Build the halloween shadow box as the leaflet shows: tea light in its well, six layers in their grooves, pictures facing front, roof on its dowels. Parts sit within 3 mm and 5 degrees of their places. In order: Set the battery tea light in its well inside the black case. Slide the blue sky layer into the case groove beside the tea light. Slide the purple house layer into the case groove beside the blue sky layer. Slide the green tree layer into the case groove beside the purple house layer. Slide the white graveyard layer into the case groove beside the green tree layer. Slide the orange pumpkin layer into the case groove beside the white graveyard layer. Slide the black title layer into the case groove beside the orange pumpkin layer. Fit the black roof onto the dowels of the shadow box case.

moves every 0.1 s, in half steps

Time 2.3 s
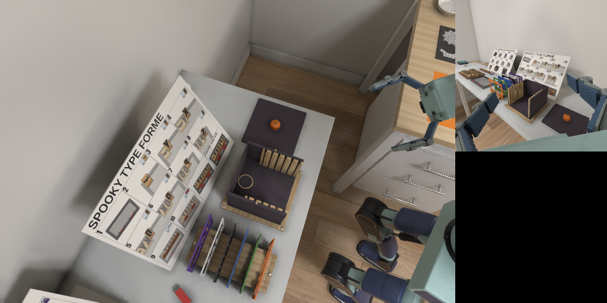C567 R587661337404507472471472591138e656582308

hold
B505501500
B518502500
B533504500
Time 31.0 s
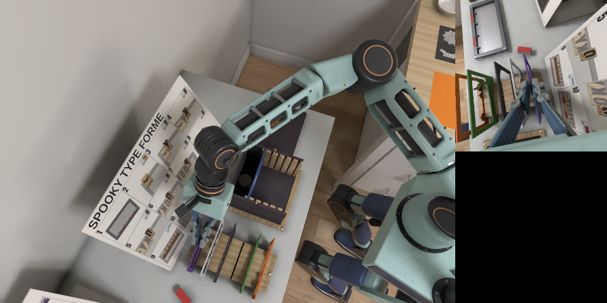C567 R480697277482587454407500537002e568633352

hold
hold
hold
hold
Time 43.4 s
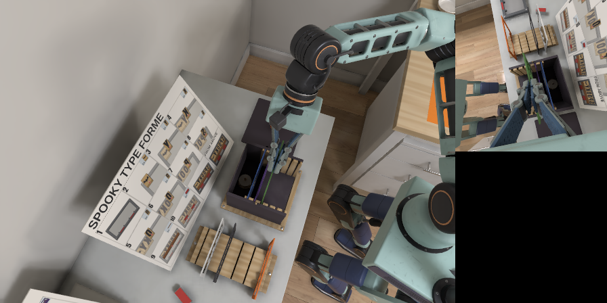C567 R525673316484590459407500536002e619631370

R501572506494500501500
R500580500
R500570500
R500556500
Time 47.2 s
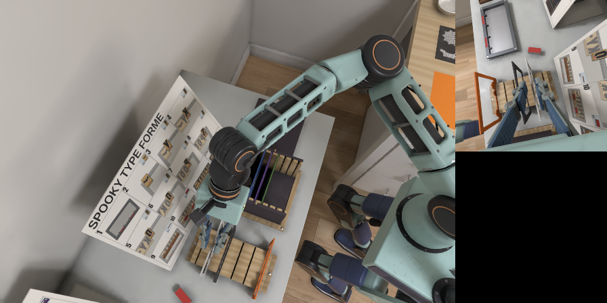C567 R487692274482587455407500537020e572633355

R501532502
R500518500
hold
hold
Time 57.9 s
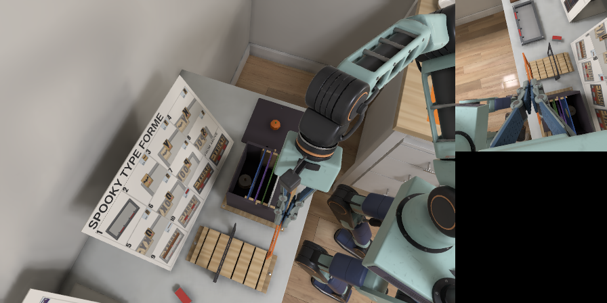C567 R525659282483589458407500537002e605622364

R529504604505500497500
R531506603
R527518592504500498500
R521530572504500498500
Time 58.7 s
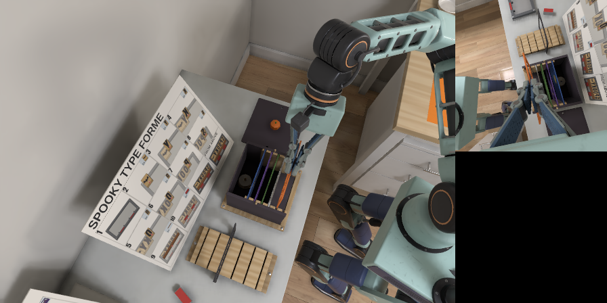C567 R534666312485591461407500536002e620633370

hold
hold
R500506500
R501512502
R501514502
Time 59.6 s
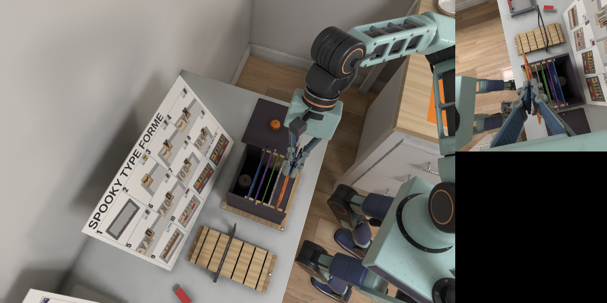C567 R533670312485591461407500536002e620634371

R501520502496500502500e506524508
R503538505495500503500e514536511
R504558507493500504500
R501574506
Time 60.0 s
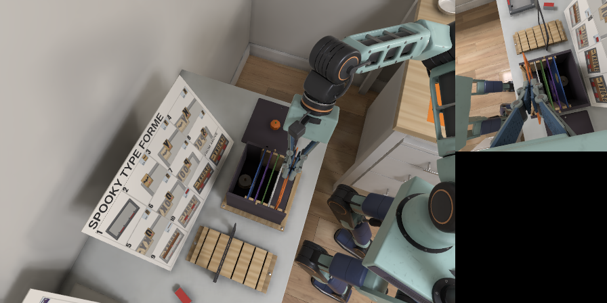C567 R534678313483589458407500537002e623642373

R501580502496500502500
R500572500
R500554500
R500536500
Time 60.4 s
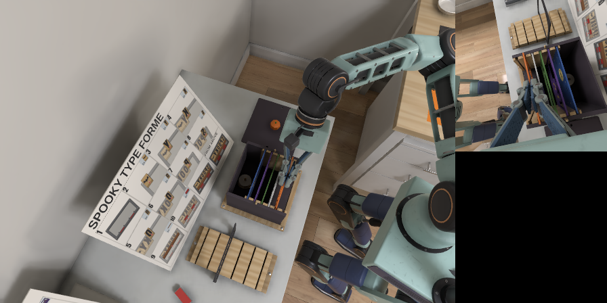C567 R534693313483588457407499536002e625650375

R500522500
hold
R500502500
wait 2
R500502500502500499510
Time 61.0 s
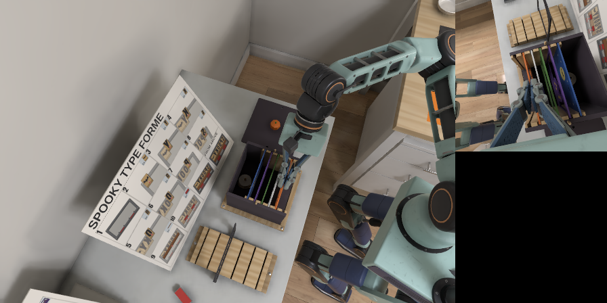C567 R534696313482588457407499537001e626651375

R500502500502500499503
hold
R498500501
hold
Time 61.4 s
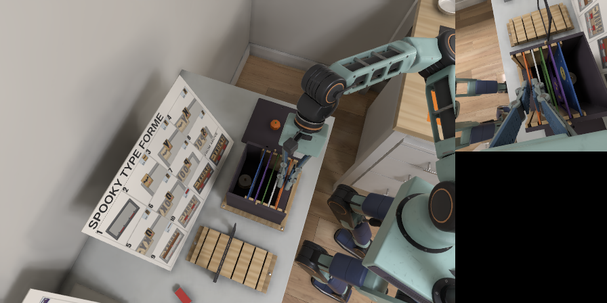C567 R534696313483589457407499536007e625651375

hold
hold
hold
R500474500
R496448497e487482497
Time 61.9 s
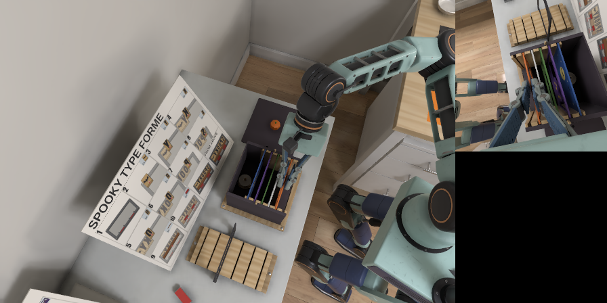C567 R534694313483589457407499537008e625650375

R480440479e467472497
R461448459497500499512e444462493
R446470440e429462489
R437490431e417474487
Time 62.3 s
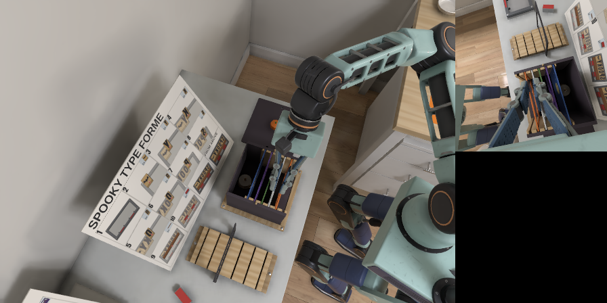C567 R527683305483588457407500537017e614642373

R433500427
R431500428
R432500429
R434502428497500504500
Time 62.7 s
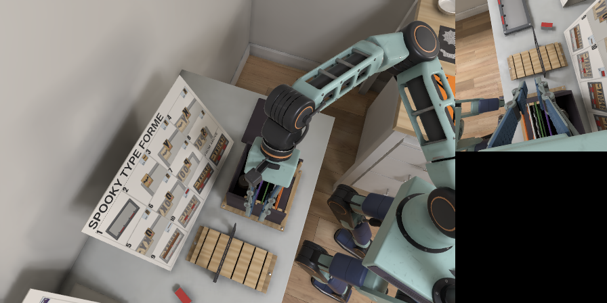C567 R512683289484589457407501536020e594637367

R434504428
R432506429e423496463
R442516440e433504467
R456526455
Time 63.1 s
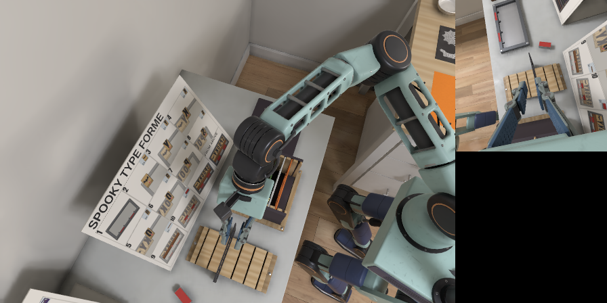C567 R498685274484588456407501536020e577636359

R476524476
R491518491
R500510500
hold
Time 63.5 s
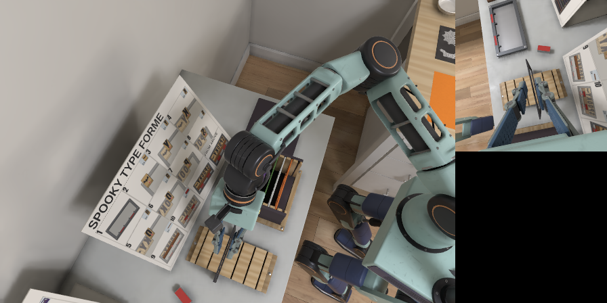C567 R495689270483588456407500536020e574637357

hold
hold
R501518502
R501536502498502501500
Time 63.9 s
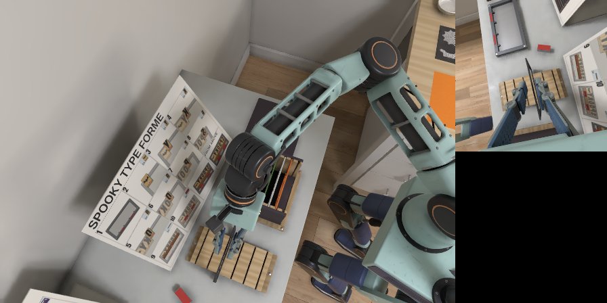C567 R495692271483588455407500536020e574638358

R499538503
R501532502
R500518500
hold
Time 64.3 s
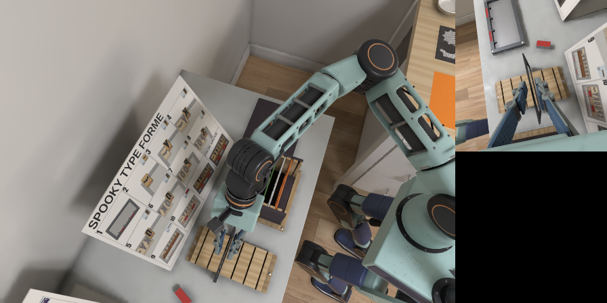C567 R495697271482587455407500537020e574641359

hold
R500500500500500500480
hold
hold
hold
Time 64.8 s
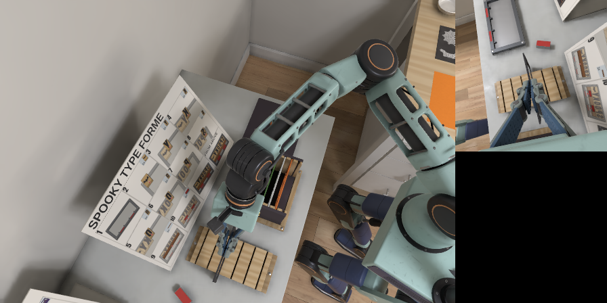C567 R495697271482587455407500537002e574641359

hold
hold
hold
hold
R500474500
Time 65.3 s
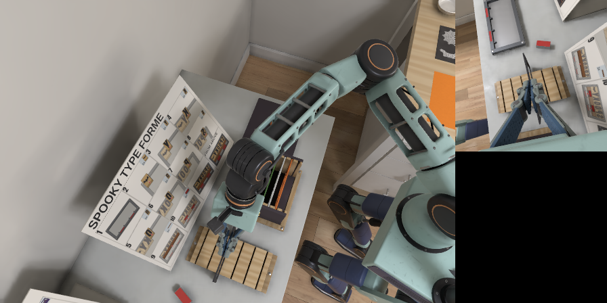C567 R495697271482587455407500537002e574641359

R500444500
R502418499
R501406497e499464485
R499398498
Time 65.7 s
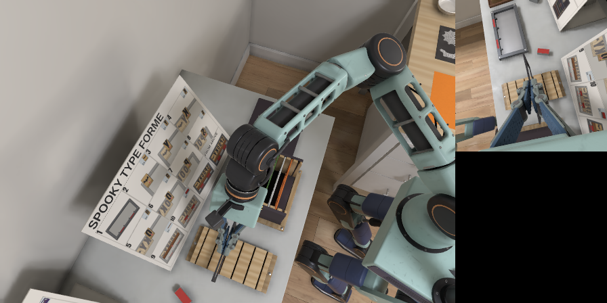C567 R495681271482587455407500537002e575634357

R504400503
R520412517
R538430534
R556458552502500499500
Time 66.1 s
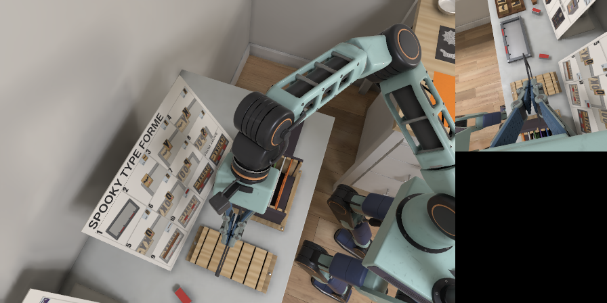C567 R498664273482588455407500537002e579626356

R571482564503498496500
R576498569503498496500
R577502571e575524540
R577502571503500496500
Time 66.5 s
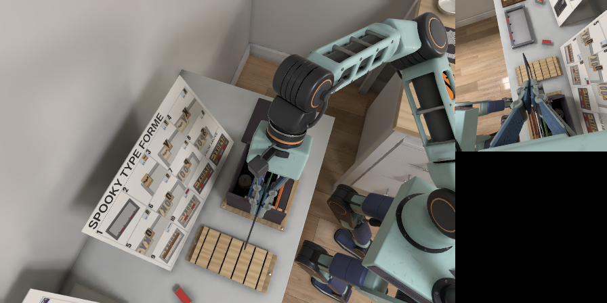C567 R513659287482588457407499537002e596628365

R574502570
R576504569505498497500
R573508568
R562518558503500496500
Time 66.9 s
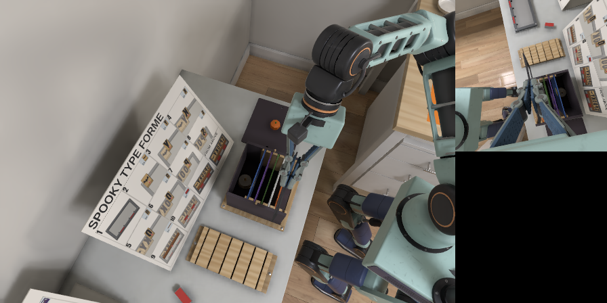C567 R529660302482589459407499537002e614633370

R548528545
R526528525
R509522509502498499500
hold
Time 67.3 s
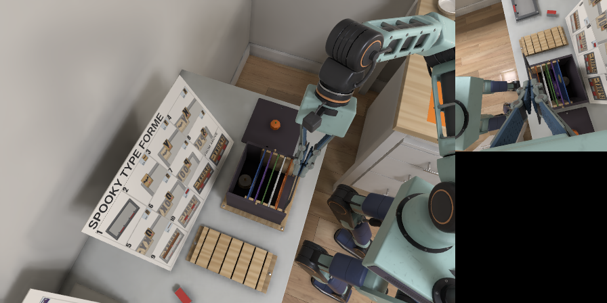C567 R538665310484590459407500537002e622638372

R500504500
hold
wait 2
R500506500
R500512500500502500500
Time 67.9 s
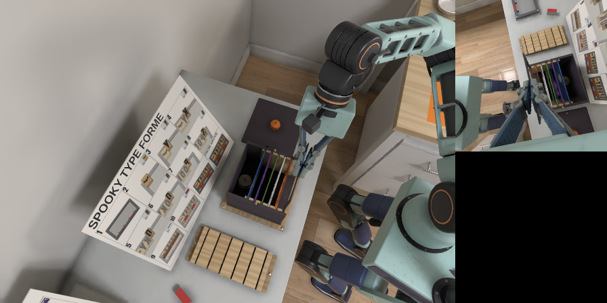C567 R538666310484590460407500536002e622638372

R500514500
R499512498
R499512498
R501510497
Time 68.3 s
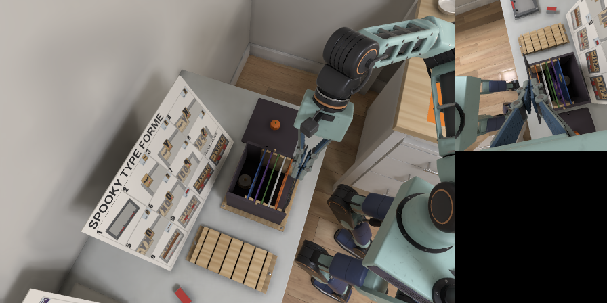C567 R538669310483590460407500537002e622640373

R502514499498500501500e503520505
R501522502496500502500
R501540506493500504500
R502558508490500503500
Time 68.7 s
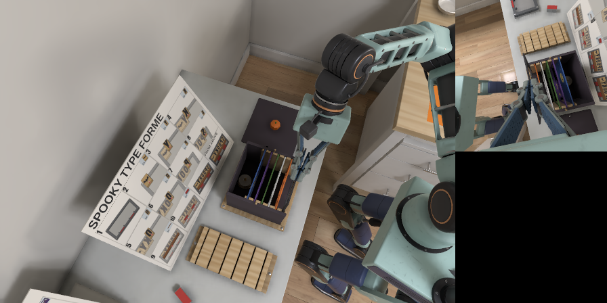C567 R538674311482589457407499537002e624645374

R503572505
R501580502
R500570500
R500556500e508534503
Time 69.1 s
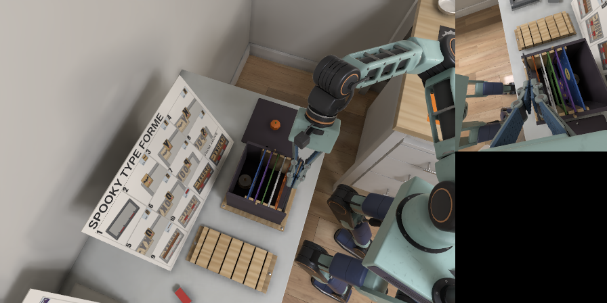C567 R538690311482587454407500537002e628656375

R500536500e505522502
R500520500e503510501
R500510500e498508501
Re498506501
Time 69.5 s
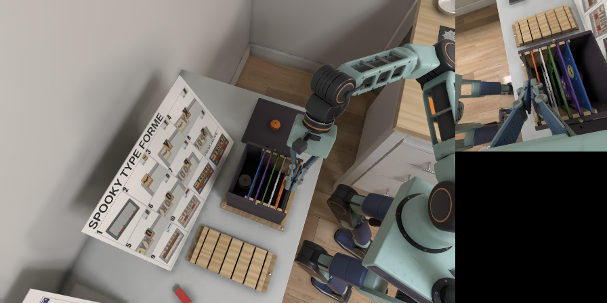C567 R538695311482587455407500537002e628660376

hold
hold
R500502500502500499510
R500502500502500499503
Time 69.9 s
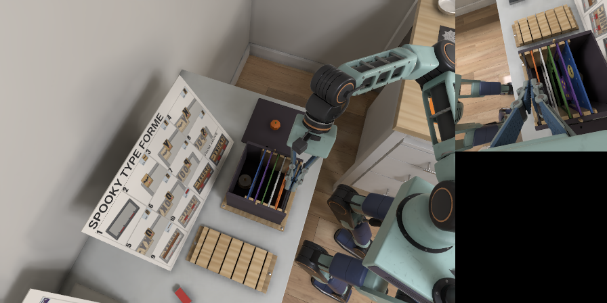C567 R538696311482587455407500537006e628660376

hold
hold
hold
hold
hold
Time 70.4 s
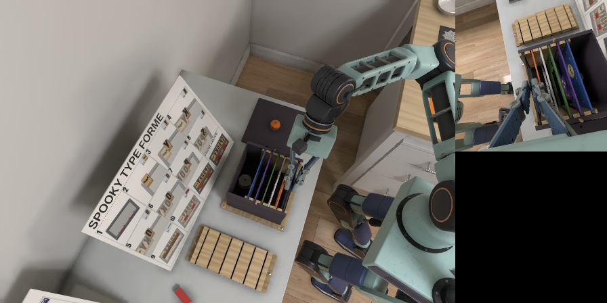C567 R538696311482588455407500537007e628659376

R498470501
R499440503500502500500
R499424516500510500500
R498424535500520500540
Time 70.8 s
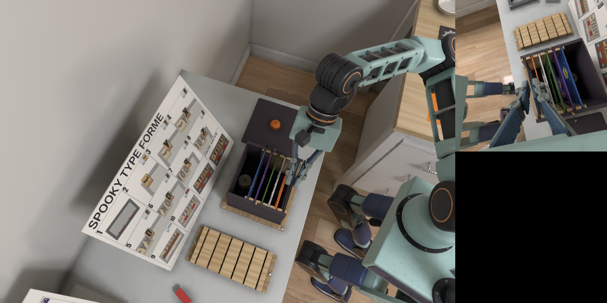C567 R538685313480588456408499540008e628653375

R497446551500530500540
R497472560500536500540
R499494564499538498540e546498492
R497506564499538498529
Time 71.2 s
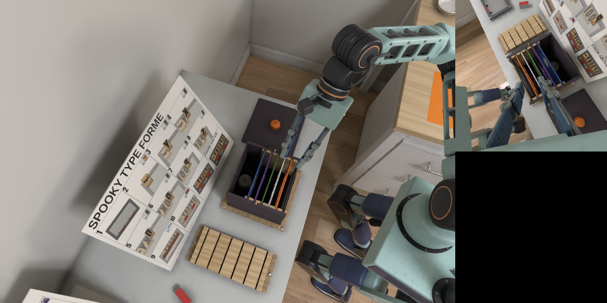C567 R538677325470588462421500562040e637648373

R496514563500538500500
R496518563502538499500
R497522564502538499500
R498524566502538499500
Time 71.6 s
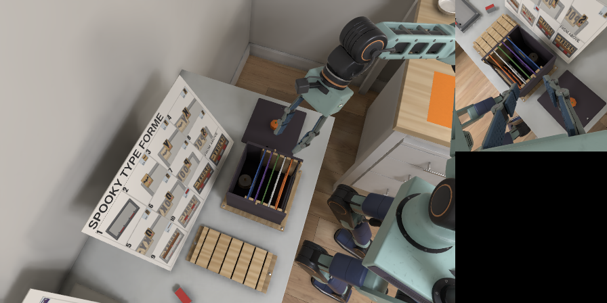C567 R537681337462588471439501579056e646647371

R500526565502538499500
R498528562502536499500e525502492
R496532563502536499500
R497536564502538499500
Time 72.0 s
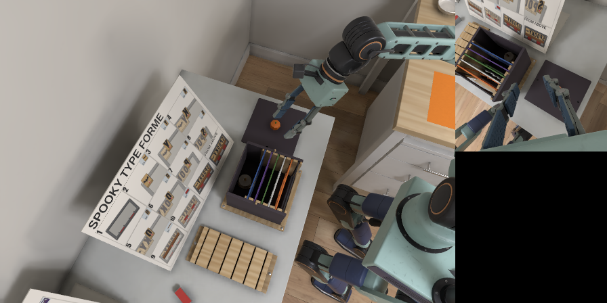C567 R536688353456588484467501594056e652647369

R499544564502538499500
R501554563502538499500
R500564552503530501500e512516498
R499568537503522501500e510526502
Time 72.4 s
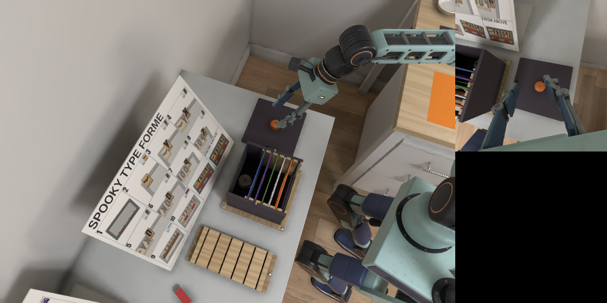C567 R536699366454589496492501600056e655648368

R500552518502512499500
R501528506
R500512500
hold
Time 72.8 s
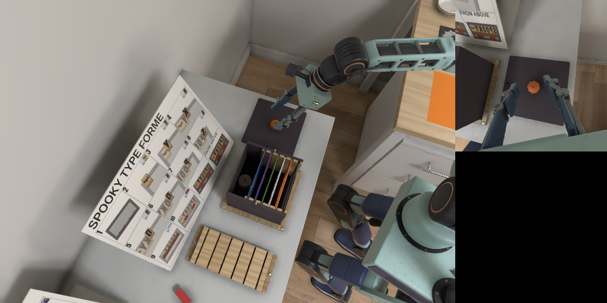C567 R536707368454589499498500600056e655651368

hold
hold
R499524503
R499550503498502501500
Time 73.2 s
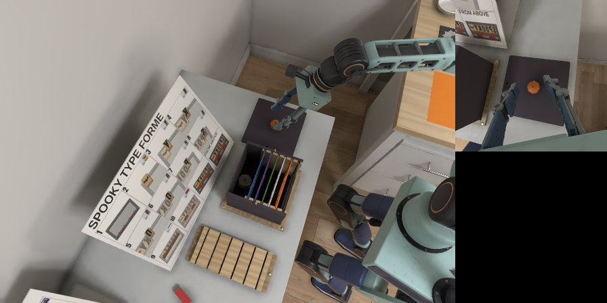C567 R536707368454589499498500600056e655652368

R499554503
R500542500e505528502
R502524499
hold
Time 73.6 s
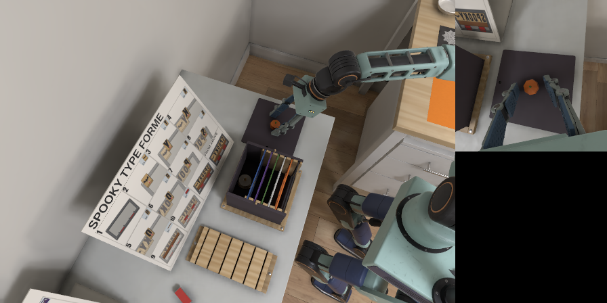C567 R536717368453588499498501600056e656657369

R500500500
R500500500500500500460
R500500500500500500460
R500500500500500500460
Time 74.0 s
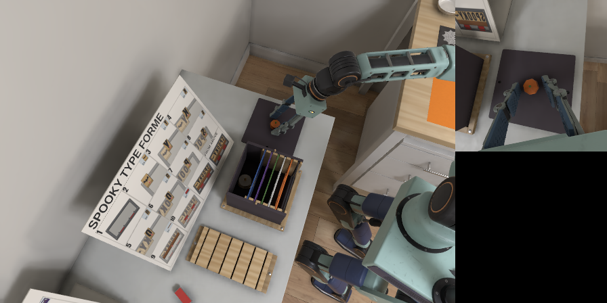C567 R536718368453589499498501600050e656657369

R500500500500500500460
R500500500500500500467
hold
hold
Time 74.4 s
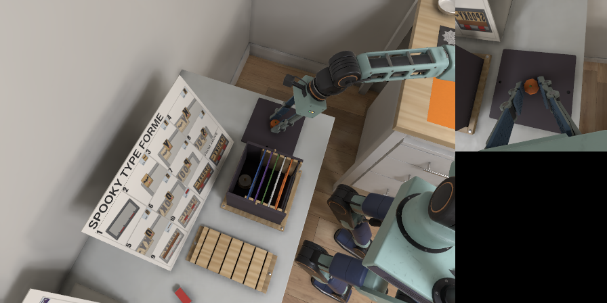C567 R536718368453588499498501600032e656657369

hold
R500470500
R500440500
R500412500e494460497
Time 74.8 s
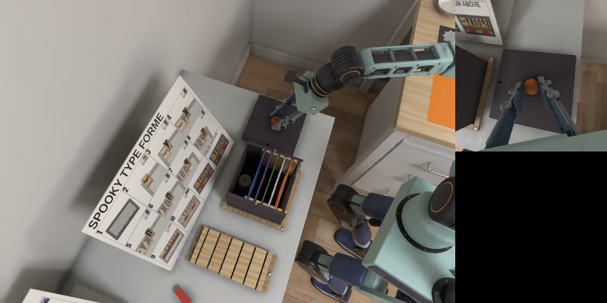C567 R536711368453588499499501600032e656653368

R498400496e495458496
R495392491e488448495
R493394481e486446494
R489406461e483448493
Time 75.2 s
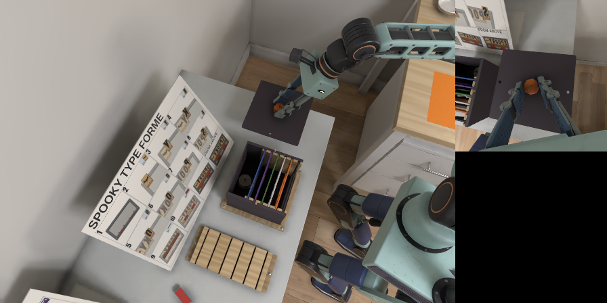C567 R536692367454589499499500600032e654643367

R484424438e478450493
R477454415e472452494
R475482403e467460497
R473496395e461464498
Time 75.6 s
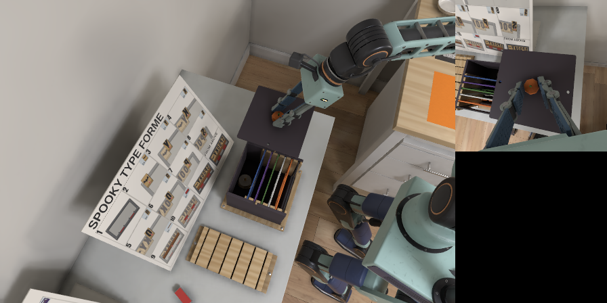C567 R532678352454589499499500600032e648632366

R474502397e453462497
R473502399e447458494
R475504398e442458492
R477514408500498500500e442464492
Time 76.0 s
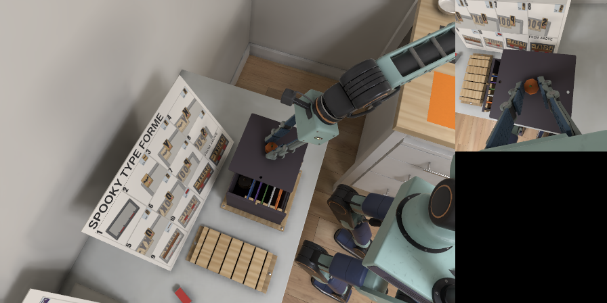C567 R525679327454589500499500600032e637622364

R482522426
R489524456
R496518484
R499510498
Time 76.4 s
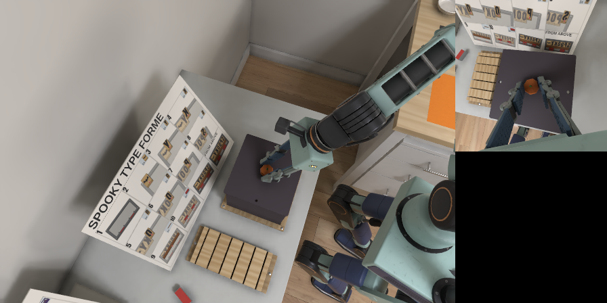C567 R523683316454589499498500600032e629618363

hold
hold
R502504499499502498500
R502510499497502499500
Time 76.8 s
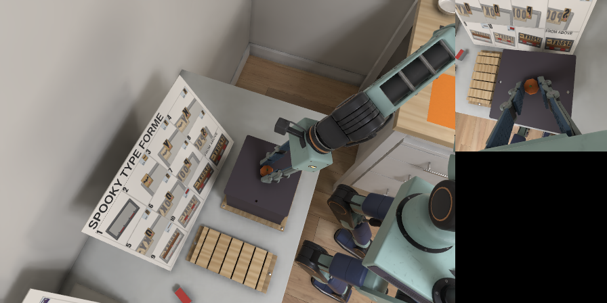C567 R523684316454589499499500600032e629618363

R502510499
R501510502
R500510500
R500510500
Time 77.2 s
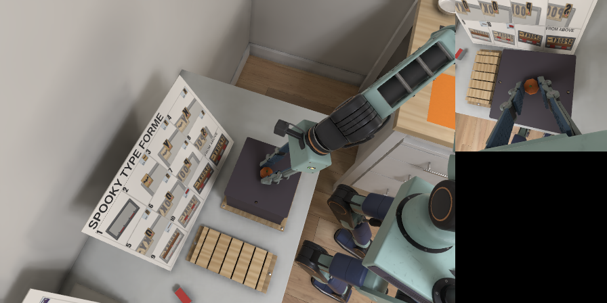C567 R523687316454589498499502600032e629619364

R500510500
R500510500
hold
hold
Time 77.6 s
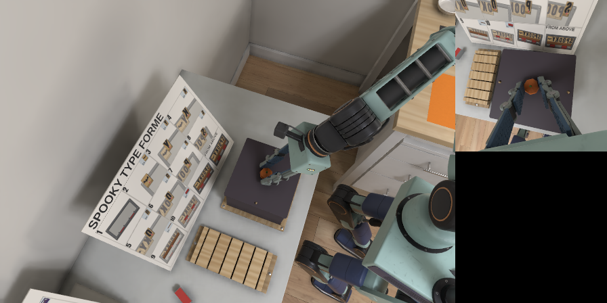C567 R523688316454589499499501600032e629619364

hold
R501504502499500498524
hold
hold
hold
